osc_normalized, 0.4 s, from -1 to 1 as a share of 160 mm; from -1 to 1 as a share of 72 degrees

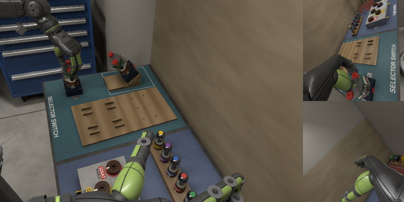R 447 -292 436, 82 55 -14, 57 -82 6, 96, tips 15 -12 123, 21 106 124, 4 106 125, -13 107 122, -28 104 102. L 362 358 125, 0 1 -100, -69 72 1, 14, tips 15 -32 124, 24 -61 125, 6 -62 125, -10 -43 56, -22 -41 51. Base. Camera 328 -418 684, 32 65 -69, 92 -37 9

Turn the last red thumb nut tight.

[0.000, 0.000, 0.000, 0.000, 0.000, 0.000, -1.00, 0.000, 0.000, 0.000, 0.000, 0.000, 0.000, 0.000, 0.000, 0.000, 0.000, 0.000, 0.000, 0.000, 0.000, 0.000, 0.007, 0.008, 0.003, -0.002, 0.001, -0.596, 0.99, 0.001, -0.011, -0.002, -0.003, 0.007, -0.001, 0.000, 0.013, -0.005, 0.000, 0.000, 0.000, 0.000, 0.000, 0.000, 0.000, 0.000, 0.000]
